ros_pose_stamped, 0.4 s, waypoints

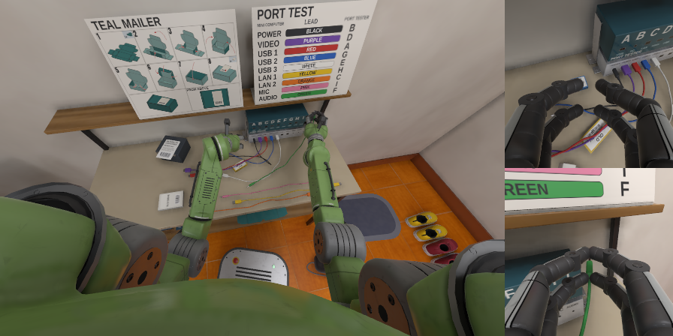R 738 -197 199, 99 -8 -9, -8 -100 0, 0, tips 18 -4 147, 18 6 147, -18 8 147, -18 -8 147. L 584 157 161, 74 -2 -67, -2 -100 1, 13, tips 18 15 146, 18 -14 147, -18 -14 147, -18 14 147. Base. Camera 101 9 735, 52 7 -85, 13 -99 0
right_pose: {position: {x: 0.7379, y: -0.1970, z: 0.1991}, orientation: {x: 0.739, y: -0.027, z: 0.673, w: 0.027}}
right_gripper: {position: 0.0000}
right_thumb: {thumb_x: 0.0184, thumb_y: -0.0043, thumb_z: 0.1466}
right_index: {index_x: 0.0184, index_y: 0.0064, index_z: 0.1467}
right_middle: {middle_x: -0.0184, middle_y: 0.0081, middle_z: 0.1467}
right_ring: {ring_x: -0.0184, ring_y: -0.0078, ring_z: 0.1472}
left_pose: {position: {x: 0.5845, y: 0.1568, z: 0.1613}, orientation: {x: 0.914, y: -0.007, z: 0.406, w: 0.007}}
left_gripper: {position: 0.0132}
left_thumb: {thumb_x: 0.0184, thumb_y: 0.0147, thumb_z: 0.1465}
left_index: {index_x: 0.0184, index_y: -0.0145, index_z: 0.1466}
left_middle: {middle_x: -0.0184, middle_y: -0.0144, middle_z: 0.1466}
left_ring: {ring_x: -0.0184, ring_y: 0.0145, ring_z: 0.1466}
base: {forward: 0.0000, left: 0.0000, turn_left: 0.000}

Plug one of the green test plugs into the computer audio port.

right_pose: {position: {x: 0.7122, y: -0.1905, z: 0.1146}, orientation: {x: 0.792, y: 0.103, z: 0.598, w: -0.069}}
right_thumb: {thumb_x: 0.0184, thumb_y: 0.0064, thumb_z: 0.1415}
right_index: {index_x: 0.0184, index_y: -0.0094, index_z: 0.1394}
right_middle: {middle_x: -0.0184, middle_y: -0.0080, middle_z: 0.1396}
right_ring: {ring_x: -0.0184, ring_y: 0.0092, ring_z: 0.1392}
left_gripper: {position: 0.0129}
left_thumb: {thumb_x: 0.0184, thumb_y: 0.0148, thumb_z: 0.1470}
left_index: {index_x: 0.0184, index_y: -0.0148, index_z: 0.1467}
left_middle: {middle_x: -0.0184, middle_y: -0.0147, middle_z: 0.1467}
left_ring: {ring_x: -0.0184, ring_y: 0.0148, ring_z: 0.1467}
base: {forward: 0.0000, left: -0.0001, turn_left: 0.000}
